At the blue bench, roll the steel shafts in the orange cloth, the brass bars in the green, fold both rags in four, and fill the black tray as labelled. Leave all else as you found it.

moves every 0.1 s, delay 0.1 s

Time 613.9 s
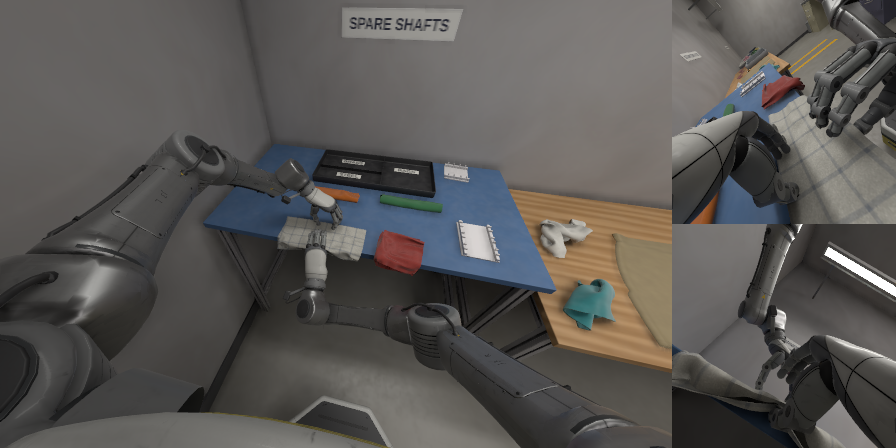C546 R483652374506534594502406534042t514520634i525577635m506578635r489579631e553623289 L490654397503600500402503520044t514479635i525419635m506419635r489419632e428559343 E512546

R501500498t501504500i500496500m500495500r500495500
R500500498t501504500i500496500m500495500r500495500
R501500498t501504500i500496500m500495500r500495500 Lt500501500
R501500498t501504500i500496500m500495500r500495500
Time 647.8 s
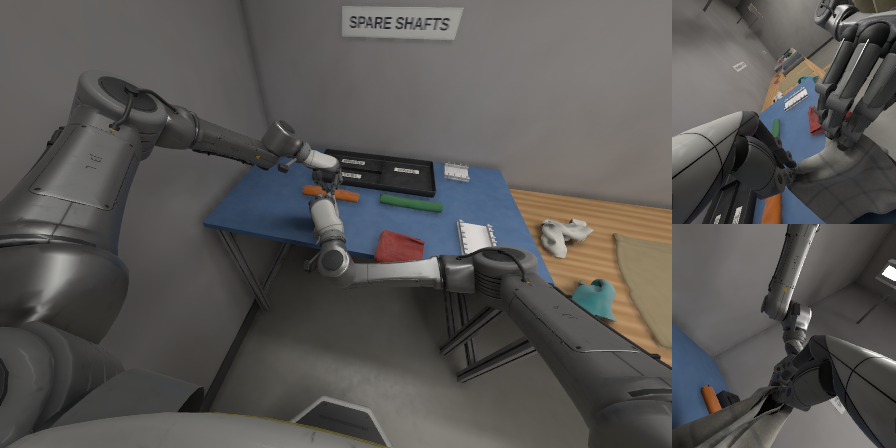C546 R493612377508548587464420548000t517544635i527556636m509555637r489551632e584597306 L498615401518598508402518501000t516463633i525450634m506450635r489449631e415533338 E512546

R516480496500505509500t506543476e508500497 L516481495502500502500t504464482
R515482497500504508500t506543476e507498498 L515483495502500501500t504464482
R511487497500503506500t506543476m496484491 L512487496502500501500t504464482
R508491498500503504500t506543476 L508490498t504464482
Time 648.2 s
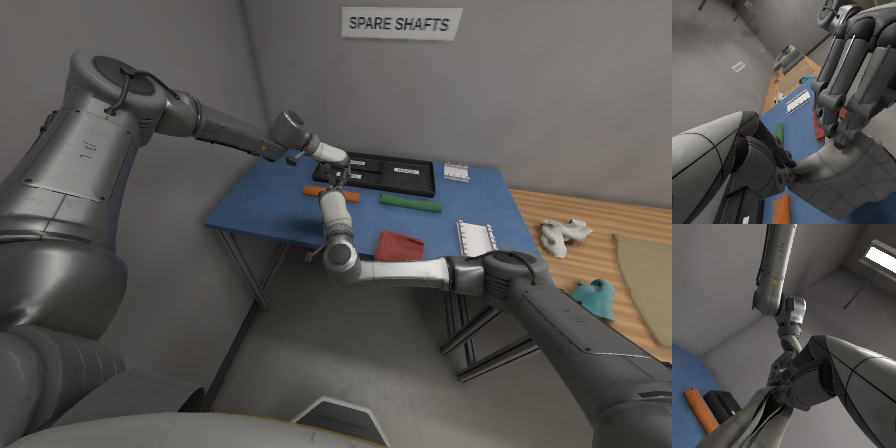C546 R498606377508550586475417550000t517544635i527556636m509555637r489551632e587598306 L503610400516598511401516501000t516463633i525450634m506450635r489449631e417529339 E512546

R504495498t506543476 L504495498t504464482
Rt506543476 L502497498t504464482
Rt506543476 Lt504464482
R501499499t506543476 Lt504464482
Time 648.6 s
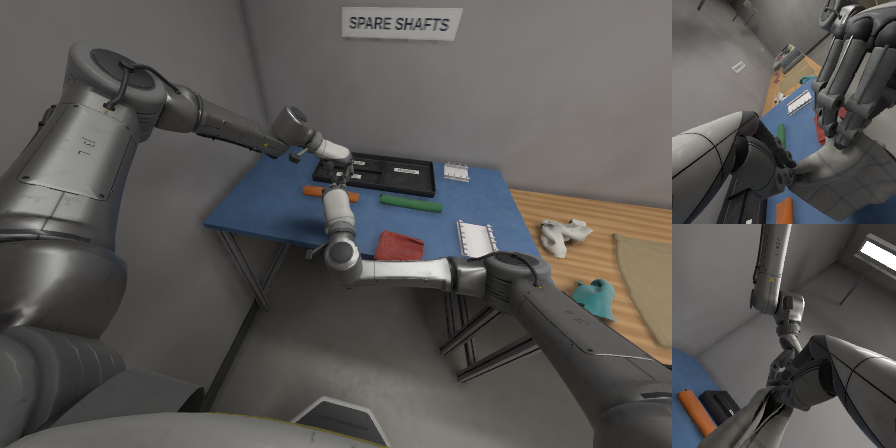C546 R499605376508550586478416550000t517544635i527556636m508555637r489551632e588598305 L505608400515598511401515501000t516463633i525450634m506450635r489449631e419527338 E512546

Rt506543476 Lt504464482
Rt506543476 Lt504464482
Rt506543476 Lt504464482
Rt506543476 Lt504464482
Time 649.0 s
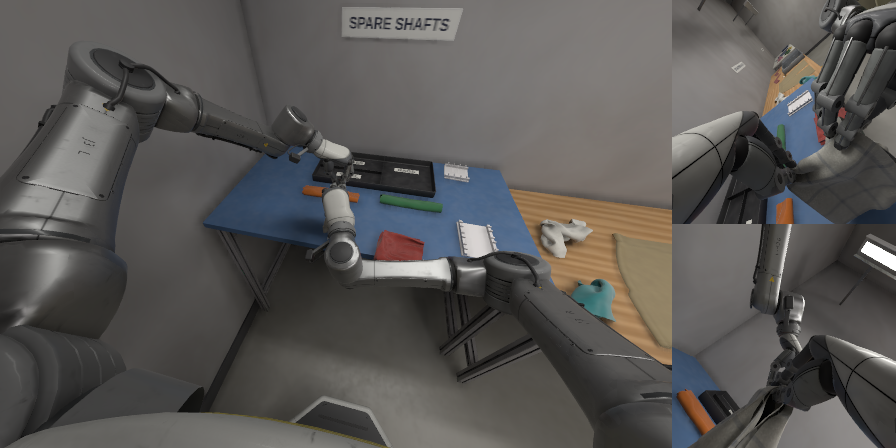C546 R499605377508550586478416550000t517544635i527556636m508555637r489551632e588598305 L505608400515598511401515501000t516463633i525450634m506450635r489449631e419527339 E512546

Rt506543476 Lt504464482
Rt506543476 Lt504464482
Rt506543476 Lt504464482
Rt506543476 Lt504464482
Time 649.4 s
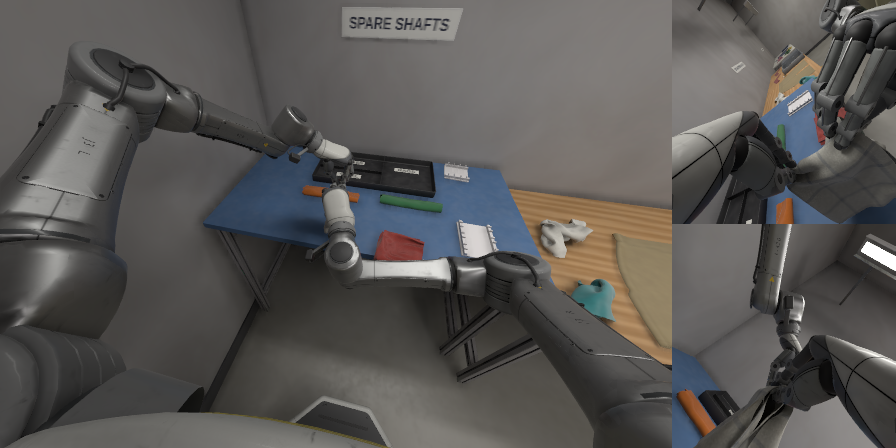C546 R499605377508550586478416550000t517544635i527556636m508555637r489551632e588598305 L505608400515598511401515501000t516463633i525450634m506450635r489449631e419527339 E512546

Rt506543476 Lt504464482
Rt506543476 Lt504464482
Rt506543476 Lt504464482
Rt506543476 Lt504464482
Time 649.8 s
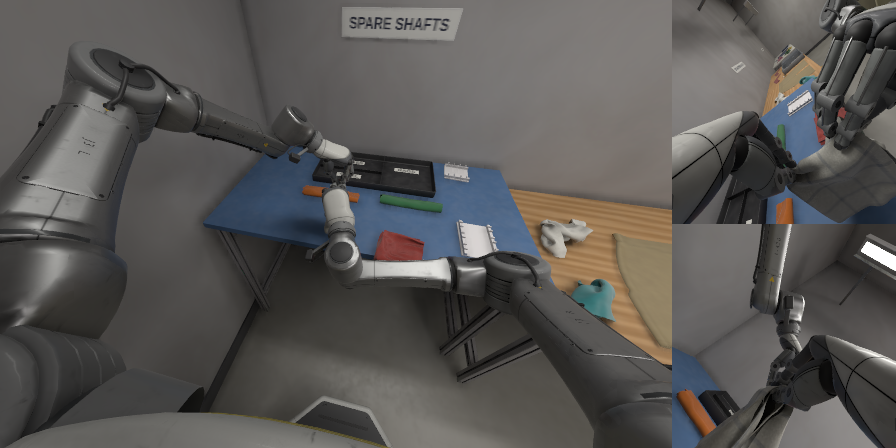C546 R499605377508550586478416550000t517544635i527556636m508555637r489551632e588598305 L505608400515598511401515501000t516463633i525450634m506450635r489449631e419527339 E512546

Rt506543476 Lt504464482
Rt506543476 Lt504464482
Rt506543476 Lt504464482
Rt506543476 Lt504464482
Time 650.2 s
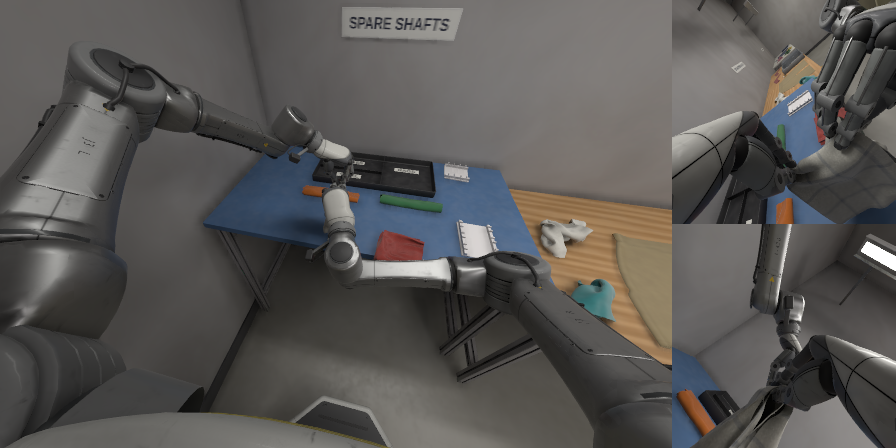C546 R499605377508550586478416550000t517544635i527556636m508555637r489551632e588598305 L505608400515598511401515501000t516463633i525450634m506450635r489449631e419527339 E512546

Rt506543476 Lt504464482
Rt506543476 Lt504464482
Rt506543476 Lt504464482
Rt506543476 Lt504464482
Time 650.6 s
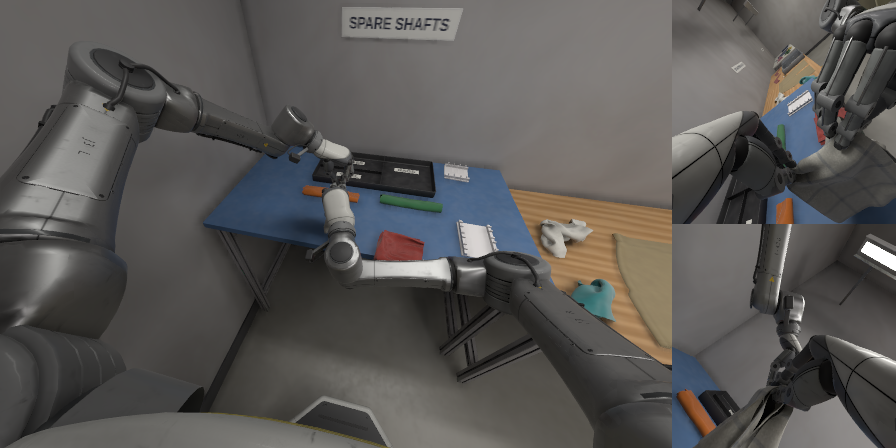C546 R499605377508550586478416550000t517544635i527556636m508555637r489551632e588598305 L505608400515598511401515501000t516463633i525450634m506450635r489449631e419527339 E512546

Rt506543476 Lt504464482
Rt506543476 Lt504464482
Rt506543476 Lt504464482
Rt506543476 Lt504464482 B503499500
Rt506543476 Lt504464482 B508497500
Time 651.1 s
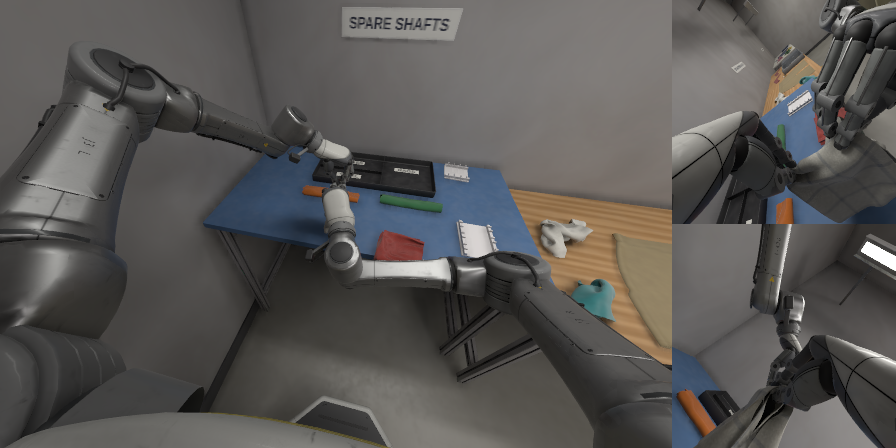C546 R499604377508550586478416550000t517544635i527556636m508555637r489551632e588598305 L505608400515598511401515501000t516463633i525450634m506450635r489449631e419527339 E512546

R502499499500500501500t506543476 Lt504464482 B515494499
Rt506543476 Lt504464482 B522492499
Rt506543476 Lt504464482 B528490498
Rt506543476 Lt504464482 B534488498
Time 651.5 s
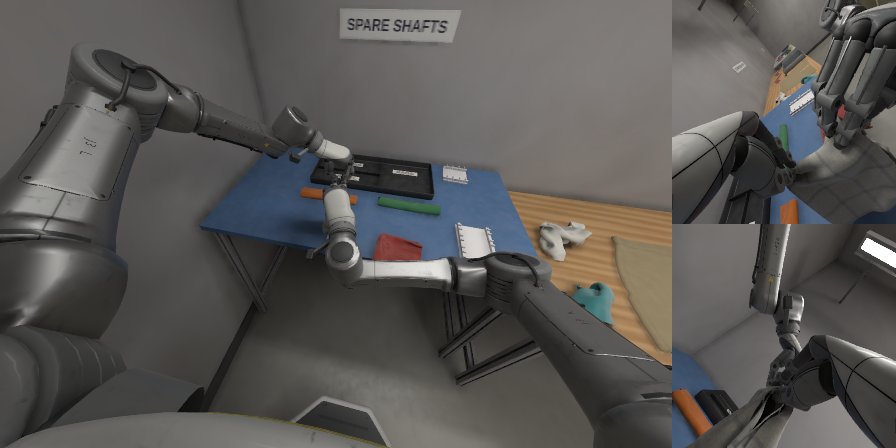C546 R500604377508550586479416550000t517544635i527556636m508555637r489551632e589598307 L505608400515598511401515501000t516463633i525450634m506450635r489449631e421527341 E512546

R500499499t506543476 Lt504464482 B539486498
Rt506543476 Lt504464482 B543484498
Rt506543476 Lt504464482 B546483497
Rt506543476 Lt504464482 B550482497
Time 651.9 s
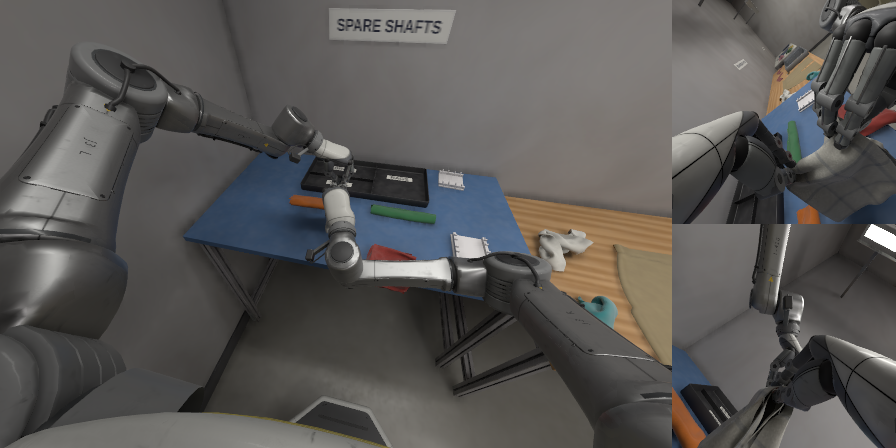C546 R500604377508550586479416550000t517544635i527556636m508555637r489551632e590598307 L505608400515598511401515501000t516463633i525450634m506450635r489449631e421527341 E512546

Rt506543476 Lt504464482 B552481497
Rt506543476 Lt504464482 B553480497
Rt506543476 Lt504464482 B553480497
Rt506543476 Lt504464482 B553481497
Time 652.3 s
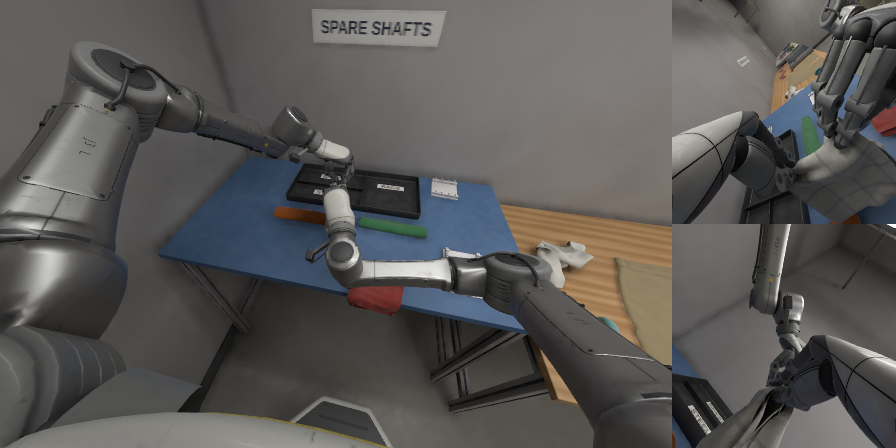C546 R499605377508550586479416551000t517544635i527556636m508555637r489551632e589598307 L505608400515598511401515501000t516463633i525450634m506450635r489449631e420527341 E512546

Rt506543476 Lt504464482 B551482497
Rt506543476 Lt504464482 B548482497
Rt506543476 Lt504464482 B545483498
Rt506543476 Lt504464482 B542485498
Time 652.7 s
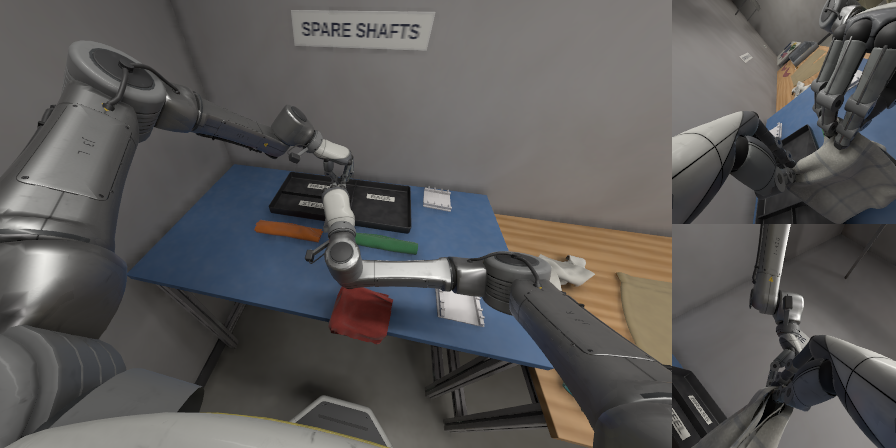C546 R499605376508550586479416551000t517544635i527556636m508555637r489551632e589598306 L505608400515598511401515501000t516463633i525450634m506450635r489449631e420527340 E512546

Rt506543476 Lt504464482 B537487498
Rt506543476 L500499498t504464482 B531489498
Rt506543476 Lt504464482 B525491499
Rt506543476 Lt504464482 B519493499
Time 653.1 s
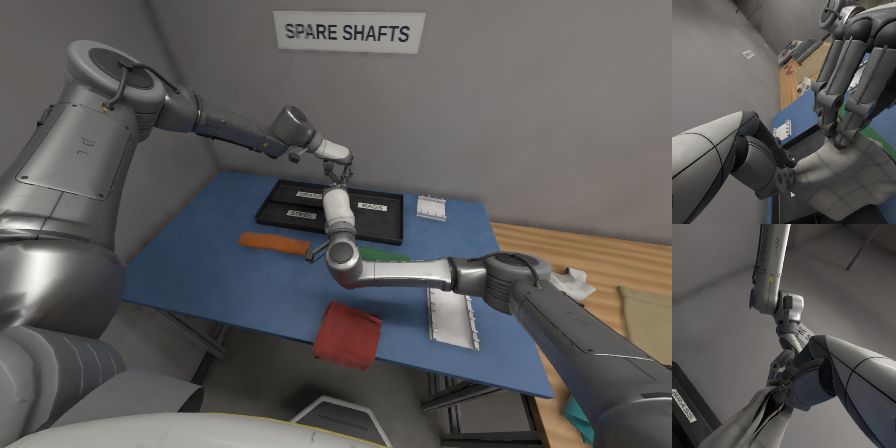C547 R499605376508550586479416551000t517544635i527556636m508555637r489551632e588598305 L505608399515598511401515501000t516463633i525450634m506450635r489449631e419527339 E512546

Rt506543476 Lt504464482 B512495499
Rt506543476 Lt504464482 B506498500
Rt506543476 Lt504464482
Rt506543476 Lt504464482
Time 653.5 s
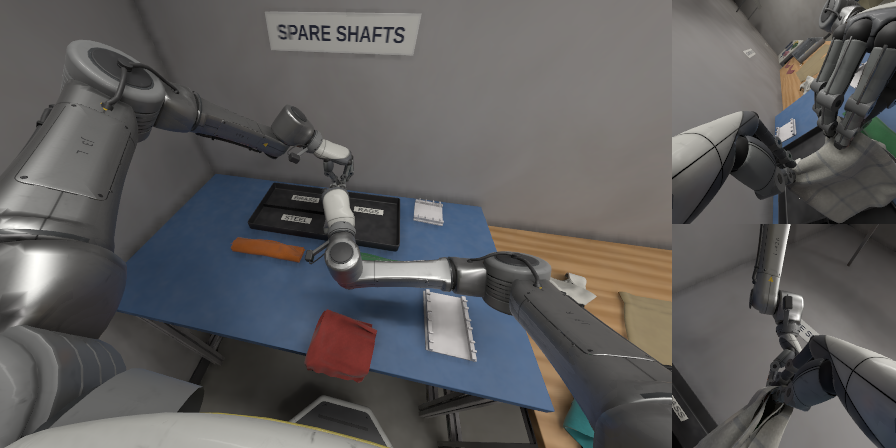C546 R499604376508550586479416550000t517544635i527556636m508555637r489551632e587598304 L504608399515598511401515501000t516463633i525450634m506450635r489449631e418527338 E512546

Rt506543476 Lt504464482
Rt506543476 Lt504464482
Rt506543476 Lt504464482
Rt506543476 Lt504464482
